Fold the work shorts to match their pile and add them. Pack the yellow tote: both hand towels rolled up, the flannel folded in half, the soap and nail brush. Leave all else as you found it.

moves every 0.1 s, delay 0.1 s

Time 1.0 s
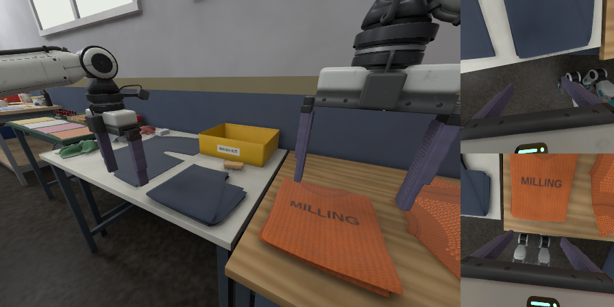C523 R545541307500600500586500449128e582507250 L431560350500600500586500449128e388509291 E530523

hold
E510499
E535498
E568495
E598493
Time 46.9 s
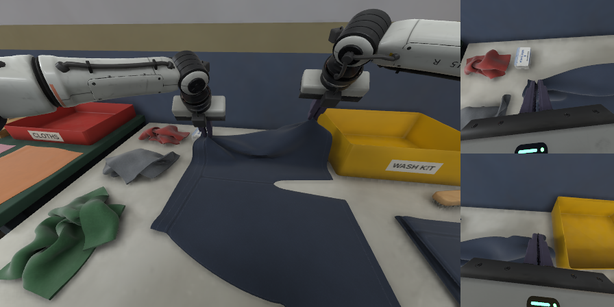C534 R564551374517575564597500474003e604510278 L482569380502580559600500497007e422514294 E500534

R495479480 L498490490500502500500
R496480480500498500500 L498490490501502500500
R496480480 L498490491501502500500
R496481481499499500500 L499490491500502500500
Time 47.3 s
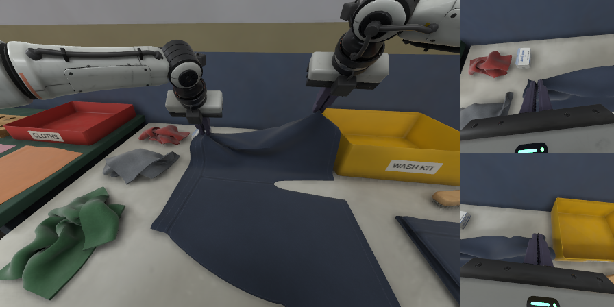C534 R562542366515575565597500477003e606506273 L481565376504580560600500494007e418511292 E500534

R498488489499499500500 L499494494
R499496496
hold
hold
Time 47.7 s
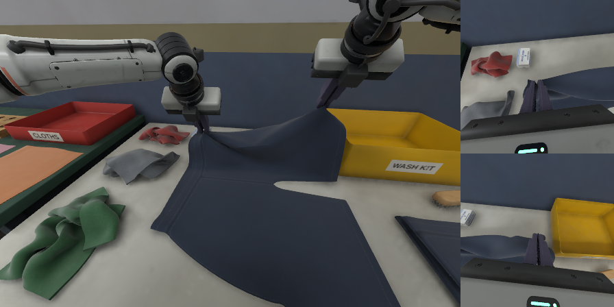C534 R561538361515575564597500478003e607504271 L480563374505580560600500493007e416510290 E500534

L500500500
hold
hold
hold
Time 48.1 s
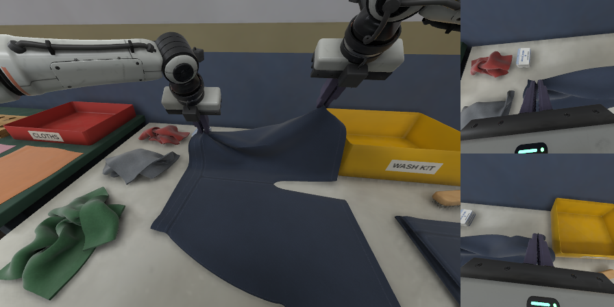C534 R561538362515575564597500478003e607504271 L480563374505580560600500493007e416510290 E500534

hold
hold
hold
hold
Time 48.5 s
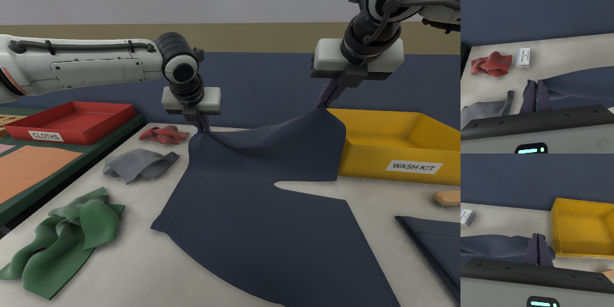C534 R561538362515575564597500478003e607504271 L480563374505580560600500493007e416510290 E500534

R500500500
L500500500501501500500
hold
L500500500500500500500
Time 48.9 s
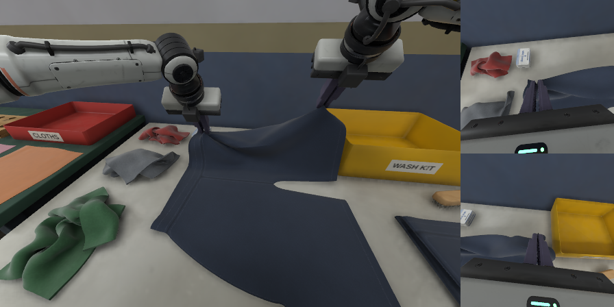C534 R561538362515575564597500478003e607504271 L481563374505579560600500492007e415510290 E500534

hold
hold
hold
hold
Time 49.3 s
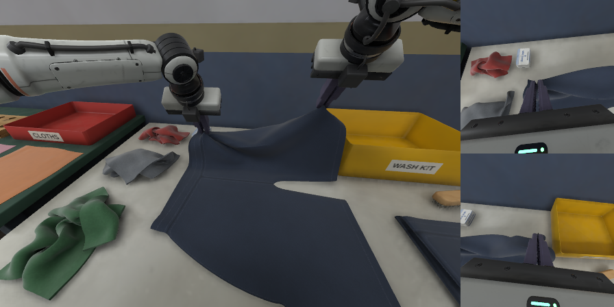C534 R561538362515575564597500478003e607504271 L481563374505580560600500492007e415510290 E500534

hold
hold
B496500500
B486500500
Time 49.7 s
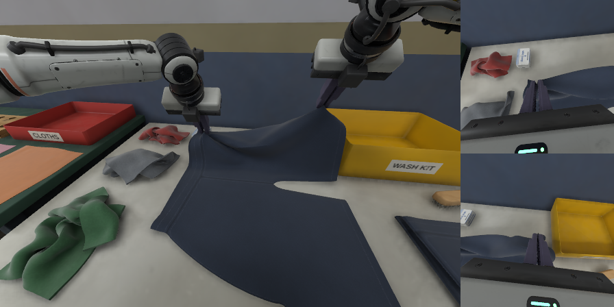C534 R561538362515575564597500478003e607504271 L481563374505580560600500492007e415510290 E500534

B472500500
B458500500
B448500500
B444500501
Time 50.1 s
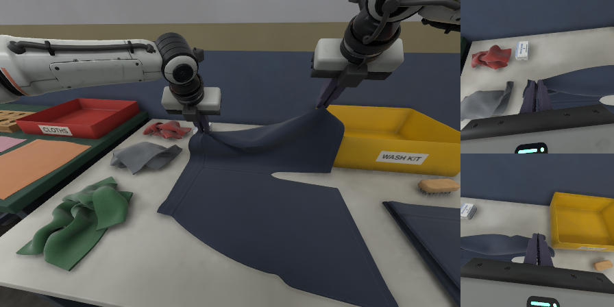C534 R561538362515575564597500478003e607504274 L481563374505580560600500492007e416510293 E500534

B445500501
B452500500
B463500500
B478500500
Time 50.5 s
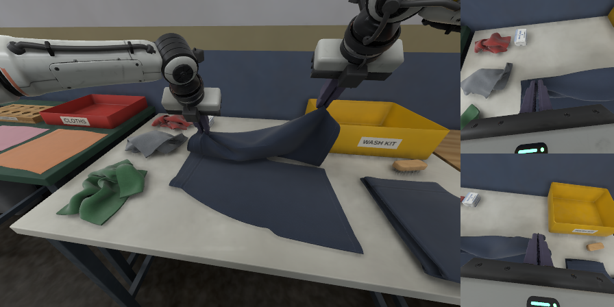C534 R561538362515575564597500478003e607504273 L481562374505579561600500492007e415510293 E500534

hold
hold
hold
hold
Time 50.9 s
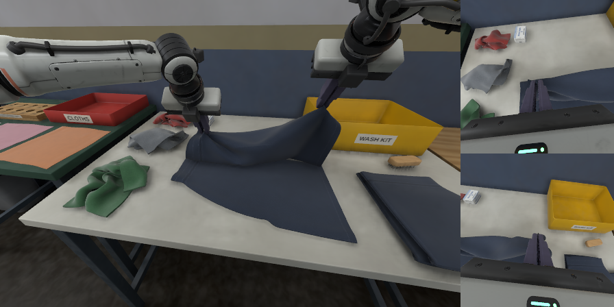C534 R561538362515575564597500478003e607504270 L481563374505580560600500492007e415510290 E500534

hold
hold
hold
hold
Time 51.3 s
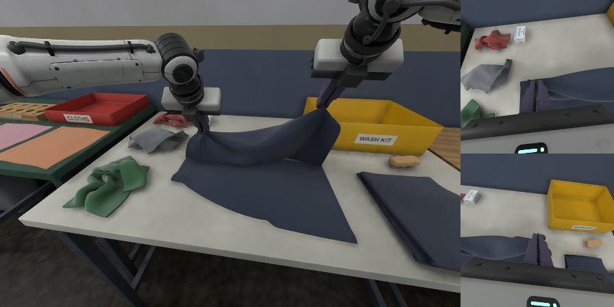C534 R561538362515575564597500478003e607504271 L481563374505580560600500492007e415510290 E500534

hold
hold
hold
hold
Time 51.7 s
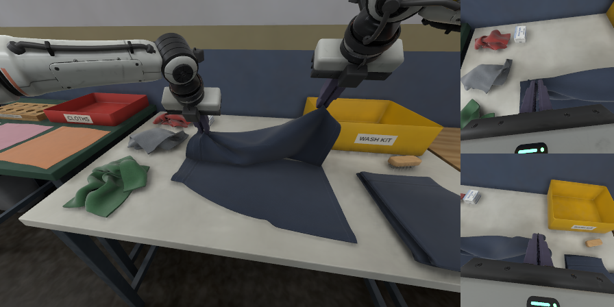C534 R561538362515575564597500478003e607504271 L481563374505580560600500492007e415510290 E500534

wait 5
R500500502 L500500502
R500500503 L500500504 B498500500
R500500505 L500500505 B495500500
R500499506 L500499506 B493500500
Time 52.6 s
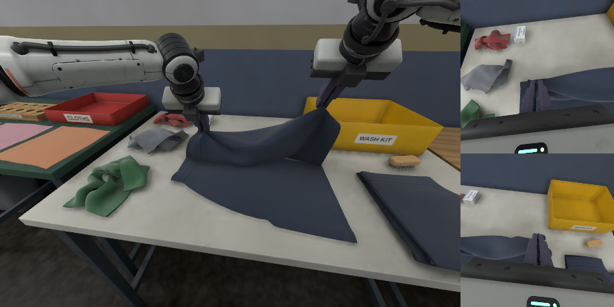C534 R561538363515575564597500478003e607504271 L481563375505580560600500492007e416510291 E500534

R500499508 L500499507 B492500500
R500500510 L500500510 B490500500
R500500511 L500500511 B489500500
R500499511 L500499512 B488500500
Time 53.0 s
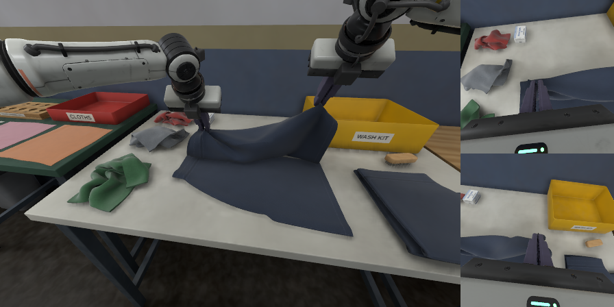C534 R561538367515576564597500478003e605504274 L481563379505580560600500492007e418511292 E500534

R500500513 L500500513 B487500500
R499500514 L500500514 B485500500
R500499515 L500499515 B485500500
R500499515 L500499515 B484500500
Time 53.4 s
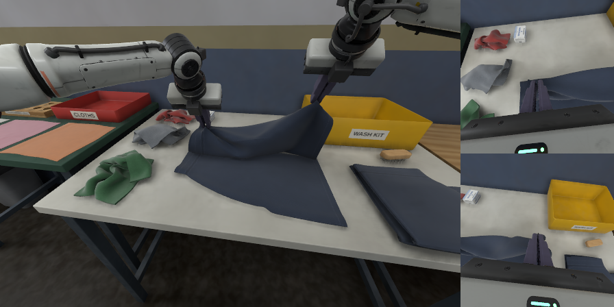C534 R561538372515576564597500478003e602505277 L481563385505580560600500492007e421513294 E500534

R500501516 L500501516 B484500500
R500500516 L500500516 B484500500
R500499516 L500499517 B484500500
R500500516 L500500516 B484500500
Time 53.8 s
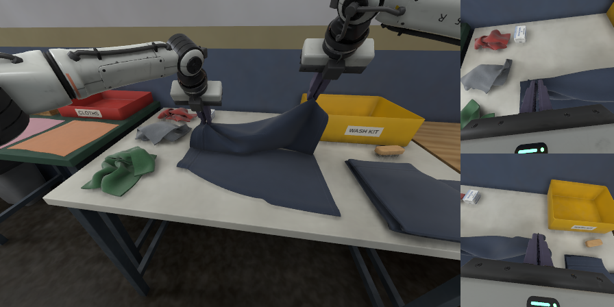C534 R562538380515576564597500478003e598505280 L481563392505580560600500492007e426516296 E500534

R500500516 L500500515 B484500500
R500499515 L500499515 B485500500
R500500514 L500500515 B486500500
R500500513 L500499514 B487500500
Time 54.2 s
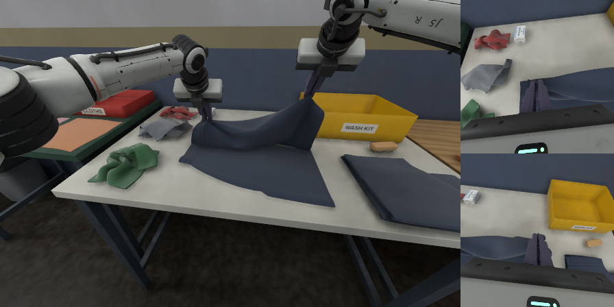C534 R562538386515576564597500478003e593506284 L481563398505580560600500492007e433518298 E500534

R500500512 L500499512 B488500500
R500499511 L500500511 B489500500
R500500510 L500500510 B490500500
R500500508 L500500508 B492500500
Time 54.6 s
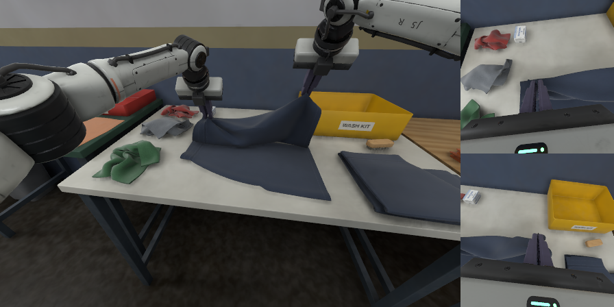C534 R562538391515575564597500478003e589507286 L481563404505580560600500492007e440521299 E500534

R500499506 L500499506 B493500500
R500499505 L500500505 B495500500
R500500503 L500500503 B497500500
L500500502
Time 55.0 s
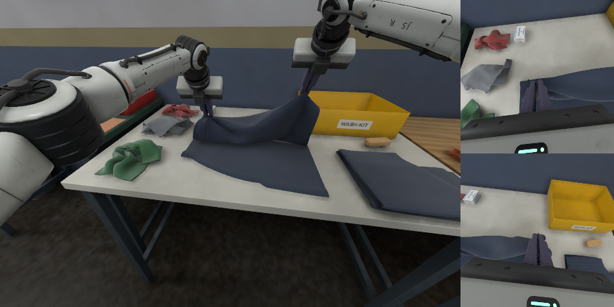C534 R562538394515575564597500478003e586508287 L481563406505580560600500492007e446522299 E500534

hold
hold
hold
hold
R499504493503500499500 L498500498504501500500
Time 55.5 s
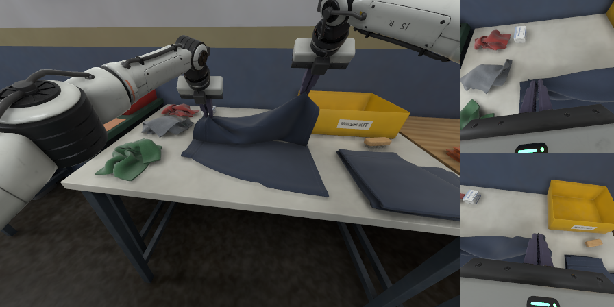C534 R562538394515575564597500478003e586508287 L481563406505580560600500492007e447523298 E500534

R497508486507499499500 L496502495507502499500
R495510482509499499500 L495503493509502498500
R496511480509499498500 L496503492510503499500
R496513479508499498500 L496503491510504499500
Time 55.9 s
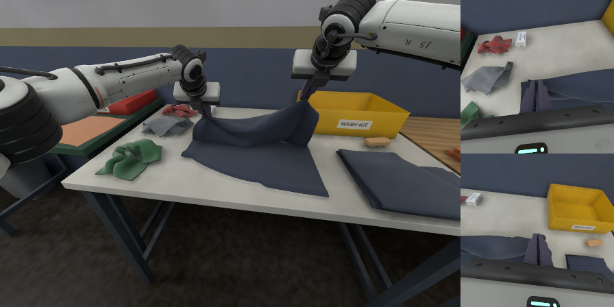C534 R560542388516567572598500478003e595508283 L480564404507572569599500490007e432521298 E500534

R495513478509499498500 L495503491510504498500
R495513478509499498500 L496503491510503498500
R495513478509499498500 L496503492510503499500
R496513478509499498500 L496503492510503499500
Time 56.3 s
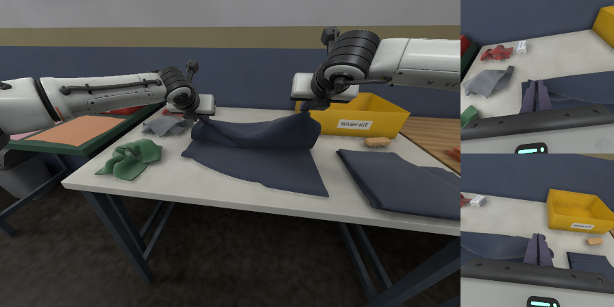C534 R558547379517556581598500480003e605510277 L478565400512560579599500485007e417521295 E500534

R495512479509499498500 L495503491510503499500e479504493
R496513480508500499500 L496504491509503498500e481505493
R498515482507500499500 L498505492507502498500
R499516484506500499500 L498507493505502499500
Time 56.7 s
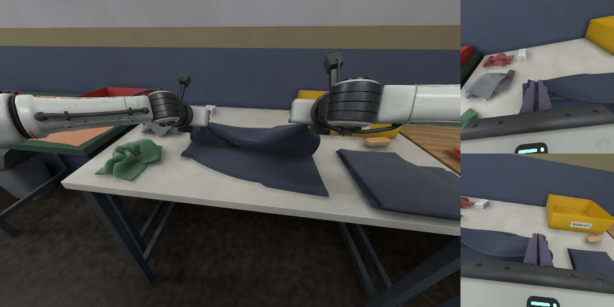C534 R556553370517544588598500480003e610514275 L476566397517548586598500481007e407523292 E500534

R499516485505500499500 L499506494505501499500
R498516485505500499500 L498506493505501499500
R499517485505500498500 L499506493505501499500
R499516484505500498500e500506503 L498506494505501499500
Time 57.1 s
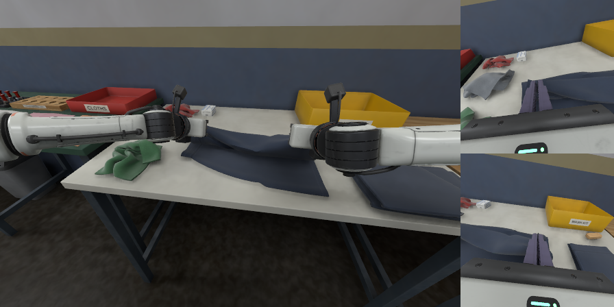C534 R556560363518536591598500481003e612518275 L475569393520541589598500479007e403527290 E500534

R498516484505500499500 L499507493506501499500
R498516484505500499500 L498507493506501499500
R498516484505500499500e493505507 L499507493505501499500
R496517484505500499500e480480510 L499506493505501499500
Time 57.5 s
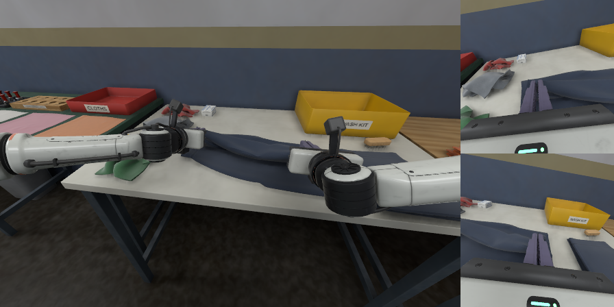C534 R555567356519529594598500481003e612522276 L475572391521533592597500477007e399533289 E500534

R496516484505500499500e460455513 L499506493506501499500
R500511488504501499500e458458511 L498504495505501499500
R503505495e478479504 L499502497
R503502499e495494500
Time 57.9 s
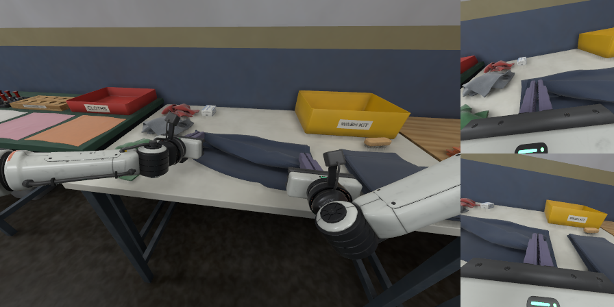C534 R554573350519521596598500481003e599509281 L474574388523527594597500476007e396539288 E500534

hold
hold
hold
hold
hold
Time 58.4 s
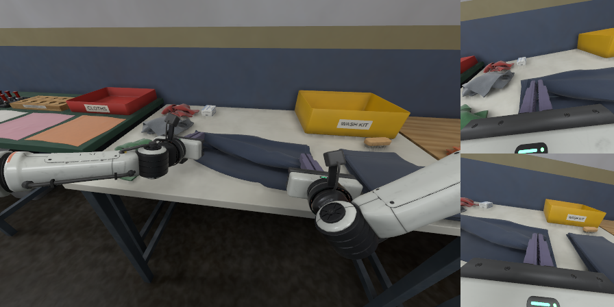C534 R554573350519522596598500480003e597508281 L474574388523527594597500476007e395539288 E500534

hold
R500500499500500500514 L500499499500500500510
R500500498500500500532 L500499498500500500528
R499500497 L499500497
R499500498500499500540 L499500497500500500540
R499500498500499500539 L499500497500500500540
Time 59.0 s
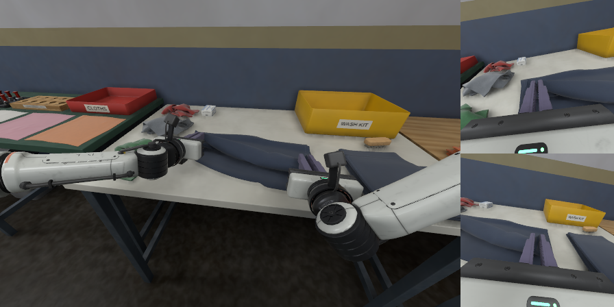C534 R554573349519522596598500480025e597508281 L474574387523527594597500476015e395539287 E500534

R500500498500500500535 L499500497500500500540
R500500497 L499500497500500500523
R500499497 L499499496
R501491492497500500500 L497493491497500500500
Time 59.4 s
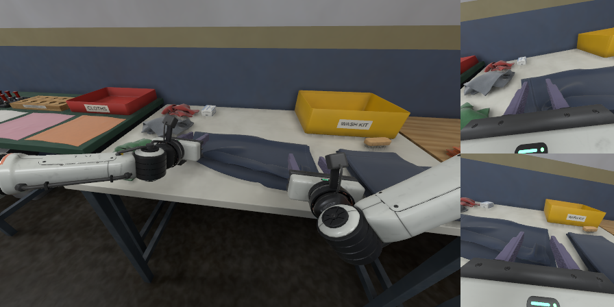C534 R554573348519522596598500481071e597508281 L474574385523527594597500476047e394539287 E500534

R501483487493500501500e518488480 L493486485495500501500e491479492
R501479484491500502500e525491475 L491482481494500502500
R502479485491500502500e521490474 L491483481493500502500
R502479485492500502500 L491484481493500501500
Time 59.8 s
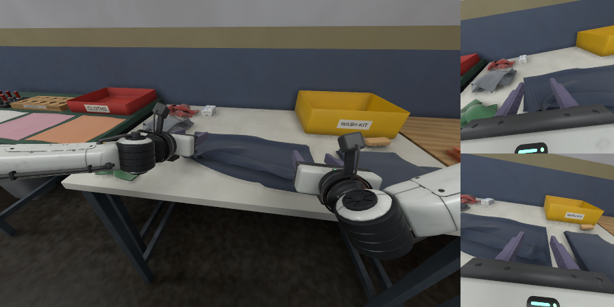C534 R555566343518532593598500480071e604504274 L471568379523534591597500476070e391532283 E500534

R503480485491500501500 L491484482493500501500
R508482490489501501500e521497473 L488484487490499503500
R513485495487501502500e525507475 L486485492487499503500
R515486498486500503500 L486485493486499503500
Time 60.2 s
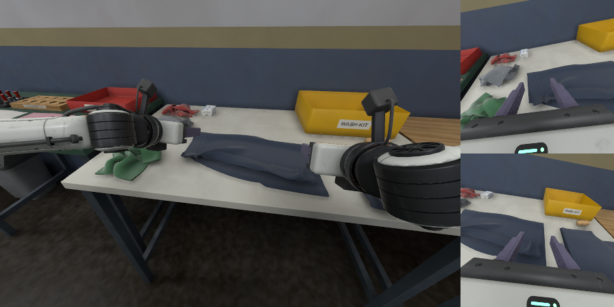C534 R557557337518546587598499480071e612500262 L466561372521546586597500476070e387523278 E500534

R515485497486500503500 L485484493486499503500
R515485497486500503500 L485484493485499503500
R515486497486500503500 L485484493485499503500
R515486497486500503500 L486485492486499503500
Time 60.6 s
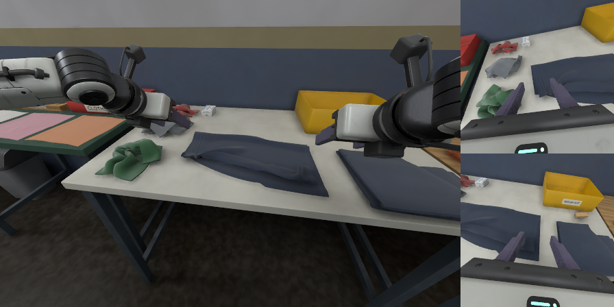C534 R564551336515564575598500480071e620502252 L459554369517564575597500478070e387514274 E500534

R515485496486500502500 L486485491486498503500
R515485496486500502500 L485484492486498503500
R515485496486501502500 L485484492485499503500
R514485496486501502500 L485483492486499503500e515485504
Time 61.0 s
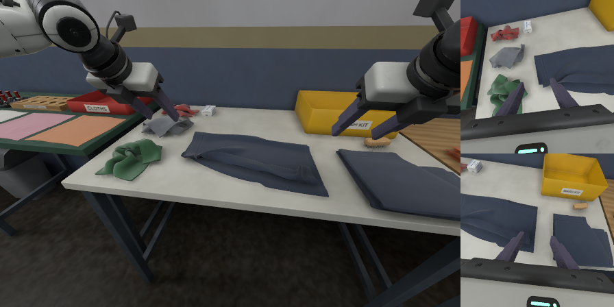C534 R570544334511579560598500481071e621502249 L452547366513579560598500480070e390509274 E500534

R513485496487500502500 L486485492487499503500
R508491497492500502500 L492491495492499502500
L498497498
L499500500
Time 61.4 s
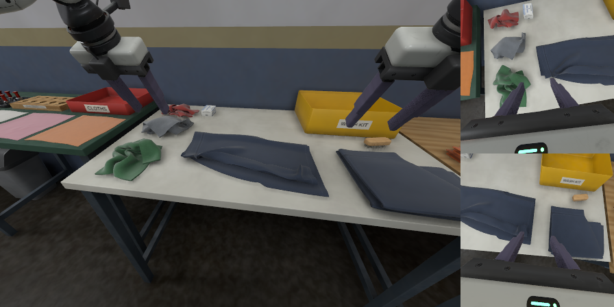C534 R574539333509588547598501481071e619500250 L448542363510588547598500480070e395504276 E500534

R501500500
hold
hold
B504500498
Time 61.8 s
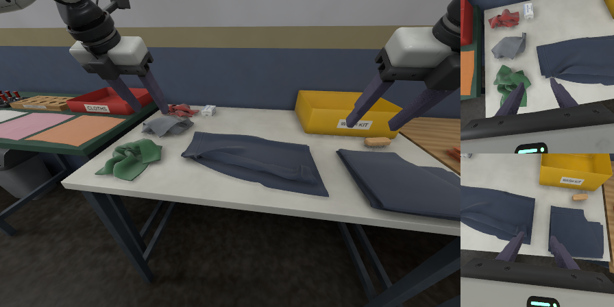C534 R575539333509588547598500480071e619500250 L448542363509588547598500481070e395504276 E500534

B515500493
B529500486
B543499479
B553499474
